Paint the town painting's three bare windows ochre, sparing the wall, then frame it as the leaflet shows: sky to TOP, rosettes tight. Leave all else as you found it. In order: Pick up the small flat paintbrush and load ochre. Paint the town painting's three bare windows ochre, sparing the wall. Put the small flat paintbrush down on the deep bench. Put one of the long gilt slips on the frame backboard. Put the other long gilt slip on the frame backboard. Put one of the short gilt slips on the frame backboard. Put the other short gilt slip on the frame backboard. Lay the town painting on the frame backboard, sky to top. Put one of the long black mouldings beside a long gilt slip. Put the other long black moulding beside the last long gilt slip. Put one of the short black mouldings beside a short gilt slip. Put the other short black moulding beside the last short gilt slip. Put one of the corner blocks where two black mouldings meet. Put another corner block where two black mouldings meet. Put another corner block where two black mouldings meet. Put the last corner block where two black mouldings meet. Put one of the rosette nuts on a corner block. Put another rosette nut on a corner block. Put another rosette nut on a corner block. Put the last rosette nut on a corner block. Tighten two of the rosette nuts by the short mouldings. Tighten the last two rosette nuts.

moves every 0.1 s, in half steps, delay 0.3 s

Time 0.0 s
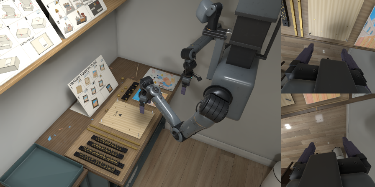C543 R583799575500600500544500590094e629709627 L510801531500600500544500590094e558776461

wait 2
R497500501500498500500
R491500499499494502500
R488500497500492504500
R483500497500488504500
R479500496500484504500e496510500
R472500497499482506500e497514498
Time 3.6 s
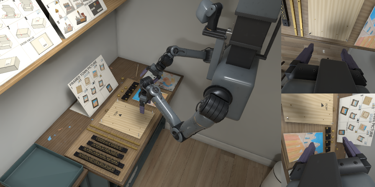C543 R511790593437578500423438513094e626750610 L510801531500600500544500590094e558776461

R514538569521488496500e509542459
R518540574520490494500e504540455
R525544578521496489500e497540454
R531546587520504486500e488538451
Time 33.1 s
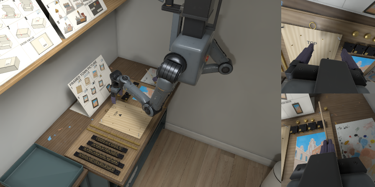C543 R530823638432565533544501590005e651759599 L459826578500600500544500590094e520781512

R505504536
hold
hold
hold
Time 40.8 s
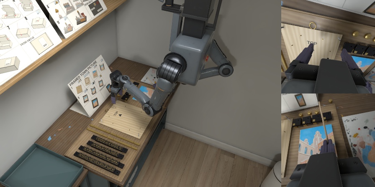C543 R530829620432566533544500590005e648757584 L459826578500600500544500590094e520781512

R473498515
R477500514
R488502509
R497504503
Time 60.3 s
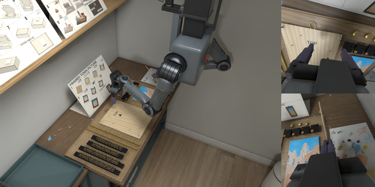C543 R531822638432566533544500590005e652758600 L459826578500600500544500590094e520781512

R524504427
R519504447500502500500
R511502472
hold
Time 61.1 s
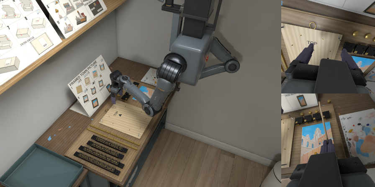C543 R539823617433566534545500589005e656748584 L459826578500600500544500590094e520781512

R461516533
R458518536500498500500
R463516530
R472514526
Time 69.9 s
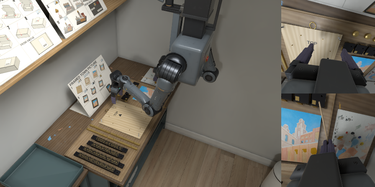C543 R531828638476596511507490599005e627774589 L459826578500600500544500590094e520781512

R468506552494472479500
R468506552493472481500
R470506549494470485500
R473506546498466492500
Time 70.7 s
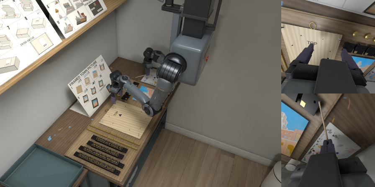C543 R517831661500600500456500590005e585784604 L459826578500600500544500590094e520781512

R474504544500464500500
R476504543501464502500
R476504543501464502500
R476504543502464499500
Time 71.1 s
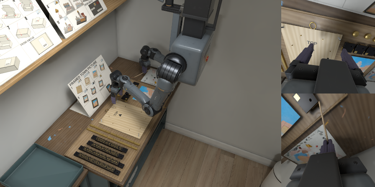C543 R511832670500600499435501576005e578783610 L459826578500600500544500590094e520781512

R475504546502464499500
R475506546500464500500
R476506543500464500500
R476504543501464502500
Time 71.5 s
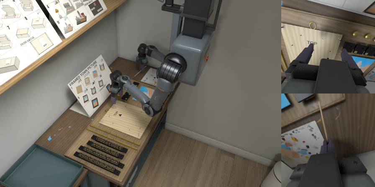C543 R505833681500600500415500552005e570780622 L459826578500600500544500590094e520781512

R476506543501464502500
R478510541500464500500
R482514540500468500500
R489530536501482502500
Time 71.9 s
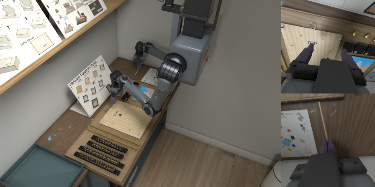C543 R500835691500600499404500526005e565776634 L459826578500600500544500590094e520781512

R495546530501494502500
R501544520
R501534512
R499526504500500500500
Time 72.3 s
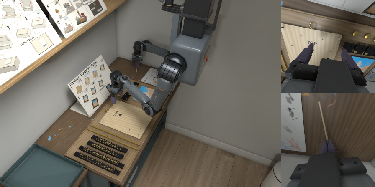C543 R497840698500600499401500511005e563771643 L459826578500600500544500590094e520781512

R500520500
R500512500
hold
hold
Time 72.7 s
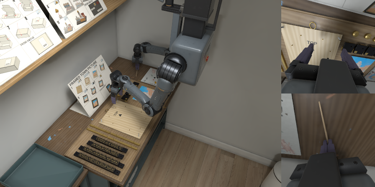C543 R497848700500600499401500511005e562768649 L459826578500600500544500590094e520781512

hold
R500500500500500500530
hold
hold
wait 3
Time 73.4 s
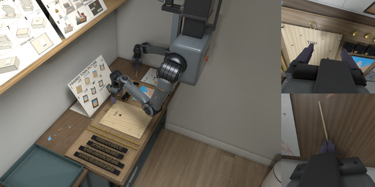C543 R497848700500600499401500511006e562768649 L459826578500600500544500590094e520781512

hold
hold
R500490500
R499474498
R498454494
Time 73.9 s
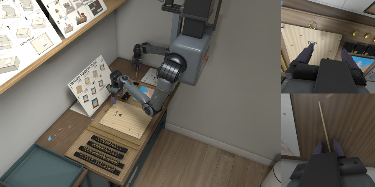C543 R497848700500600499401500511035e562768649 L459826578500600500544500590094e520781512

R497436488
R497432482
R499436482
R501454487
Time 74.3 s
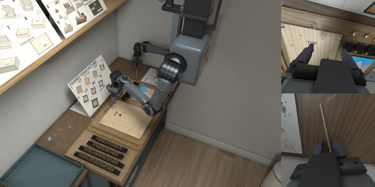C543 R497843700500600499401500511035e563769647 L459826578500600500544500590094e520781512

R499480496
hold
hold
hold
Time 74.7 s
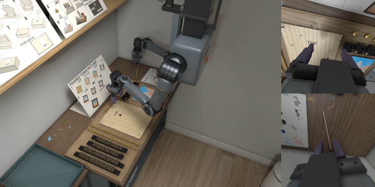C543 R496829696499600499401500511035e560772639 L459826578500600500544500590094e520781512

hold
L503502472500500500460
L508504442500500500460
L514506418500500500460
L514506405500500500460
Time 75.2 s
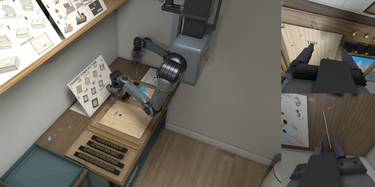C543 R496829696500600499401500511035e559772640 L459826578500600500544500590094e521781511

L513506399500500500460
L513506399500500500469
L515506399e564500467
L514506397498500499500e566498476
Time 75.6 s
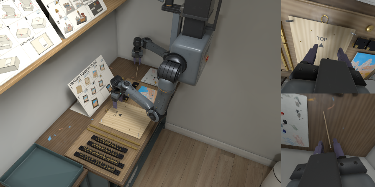C543 R496829696500600499401500511035e559771640 L461827562500600501544500590061e528784502

L515506399
L513506399
L513506399
L513506399
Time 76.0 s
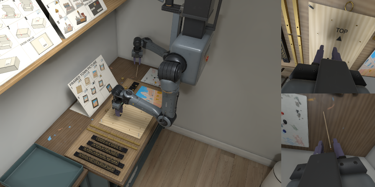C543 R496829696500600499401500511035e559772640 L465828536500600500544500590030e546784493

L513506399
L513508399
L513514401
L512522412
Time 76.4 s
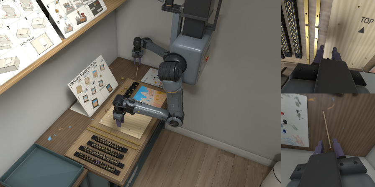C543 R496829696500600499401500511035e559771640 L468829516500600500544500590030e555782493

L507540447
L499550482
L499534498
hold
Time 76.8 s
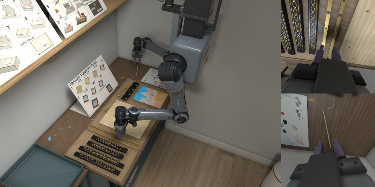C543 R496829696500600499401500511035e559772640 L472834493500600500544500590030e562780500

hold
hold
L498516499
L497530497
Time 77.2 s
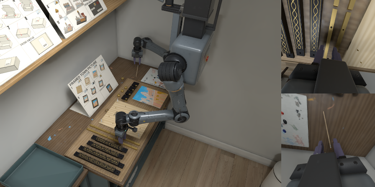C543 R496829696500600499401500511035e559772640 L472839492500600500544500590030e562780499

L497532497
L498526501
L500514500
L500504500
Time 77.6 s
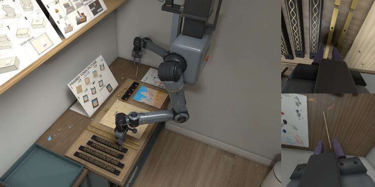C543 R496829696500600499401500511035e559772640 L471843491500600500544500590030e561781499

hold
L500500500501500502470
hold
hold
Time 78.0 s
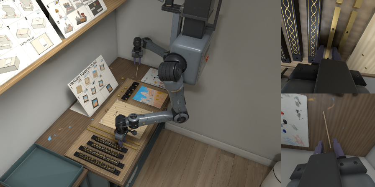C543 R496829696500600499401500511035e559772640 L471846491500600500544500590030e561781499

hold
hold
hold
hold
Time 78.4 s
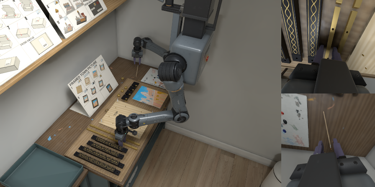C543 R496829696500600499401500511035e559772640 L471847491500600500544500590030e561781499

hold
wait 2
L500476500
L499450502
L497432513
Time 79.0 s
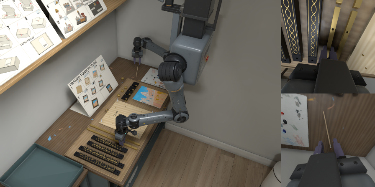C543 R496829696500600499401500511035e559772640 L471846491500600500544500590011e561781499

L497428528
L494452555
L490482579
L486496590
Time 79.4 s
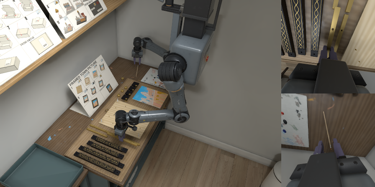C543 R496829696500600499401500511035e559772640 L471833494499600500544501590011e562780498

L487500592
L488512588
L489526575502500499500
L493540543
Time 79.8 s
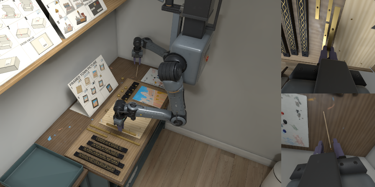C543 R496829696500600499401500511035e559772640 L468830511500600499544501590011e558781493

L498544515
R501500498 L502528501
L502510499
hold
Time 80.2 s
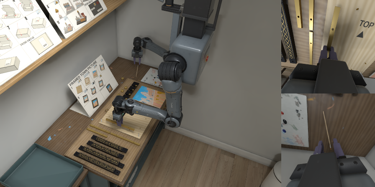C543 R496829696500600499401500511035e559772640 L466838524500600500544500590011e551783492

hold
L501502504
L504506509
L505508511
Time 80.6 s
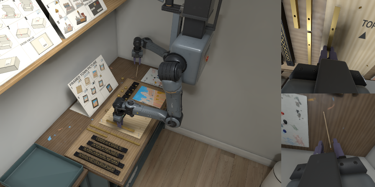C543 R496829696500600499401500511035e559772639 L466839524500600500544500590011e551783492

L504508509
L503510505
L502512501
L500514500
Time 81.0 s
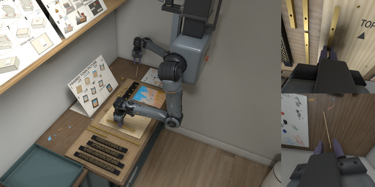C543 R496829696500600499401500511035e559772639 L467841526500600500544500590011e551783491

L500516500
hold
L500502500
hold
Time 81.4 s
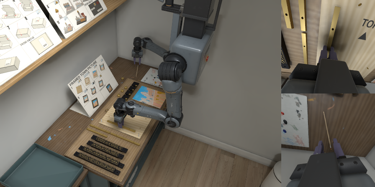C543 R496829696500600499401500511035e559772639 L468844526500600500544500590011e551783491

hold
L500502500500500500513
hold
hold
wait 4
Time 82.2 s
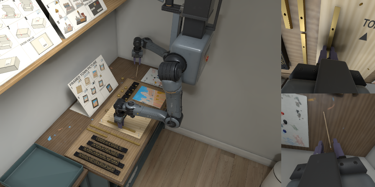C543 R496829696500600499401500511035e559772639 L468844526500600500544500590021e551783491

hold
L500474500
L501448496
L506438476
L513442453500500500506
L521466430
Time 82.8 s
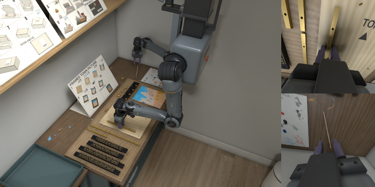C543 R496829696500600499401500511035e559772639 L468842526500600500544500590024e551783491

L525492415
L527510412
L523522422
L515536453
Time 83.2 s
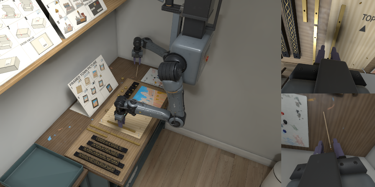C543 R496829696500600499401500511035e559772639 L471831514499600500544500590030e561781493

L506546482
L499532498
hold
hold
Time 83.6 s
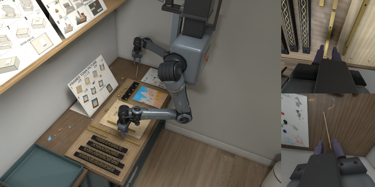C543 R496829696500600499401500511035e559772639 L475835501500600501544499590030e566779497

hold
L499516498
L499530498
L500530500
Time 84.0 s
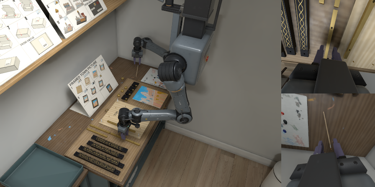C543 R496829696500600499401500511035e559772639 L475839500500600500544500590030e566779496

L500526500
L498516501
hold
hold
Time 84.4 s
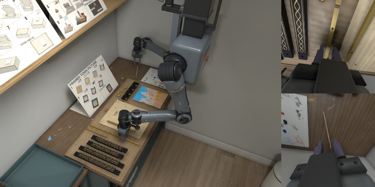C543 R496829696500600499401500511035e559772639 L475844500500600500544500590030e565779496

L502500499500500500470
L502500499
hold
hold
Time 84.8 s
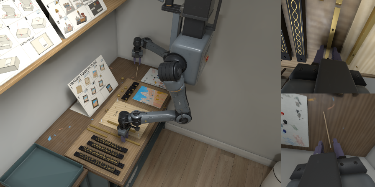C543 R496829696500600499401500511035e559772639 L475846500500600500544500590030e565779496

hold
hold
hold
hold
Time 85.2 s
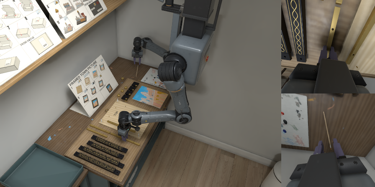C543 R496829696500600499401500511035e559772639 L475846500500600500544500590011e565779496

L500468500
L499438504
L505428526
L509432551
L514458579
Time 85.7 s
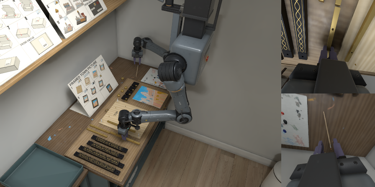C543 R496829696500600499401500511035e559772639 L475841500499600500544500590011e566779496

L518488599
L520500608
L521500610
L523502610
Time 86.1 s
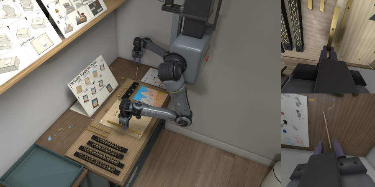C543 R496829696500600499401500511035e559772639 L478830514500600500544501590011e565779490

L523502610
L521500610
L519500611
L518506609
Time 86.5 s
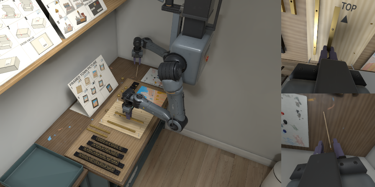C543 R496829696500600499401500511035e559772639 L482830538500600499544501590011e556781483

L518516599
L512538563
L505552526
L501536504
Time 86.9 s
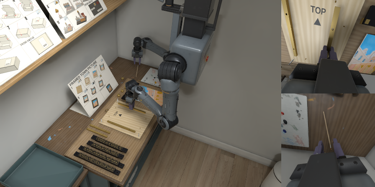C543 R496829696500600499401500511035e560772639 L487832564500600499544501590011e540784491

L499512498
hold
hold
L502504506
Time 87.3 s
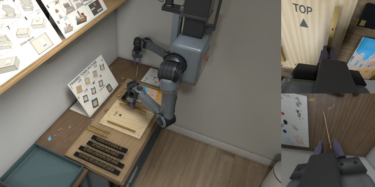C543 R497829696500600499401500511035e559772639 L488839567500600500544500590011e540784493

L505506511
L507506513
L506508509
L503512505
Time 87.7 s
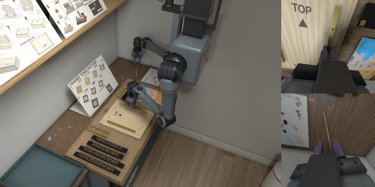C543 R496829696500600499401500511035e559772639 L488840568500600500544500590011e540784493

L501514502
L500514500
L500514500
L500510500
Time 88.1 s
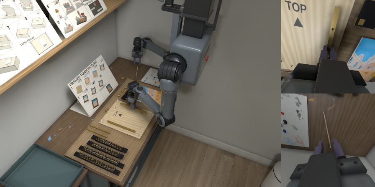C543 R496829696500600499401500511035e559772639 L489842570500600500544500590011e539784494

hold
hold
L500502500500502500513
hold
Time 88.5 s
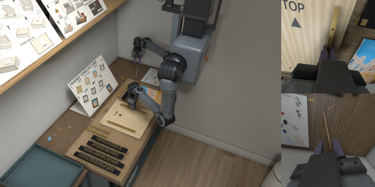C543 R496829696500600499401500511035e559772639 L489844569500600500544500590011e539784494

L500502500500500500500
hold
hold
hold
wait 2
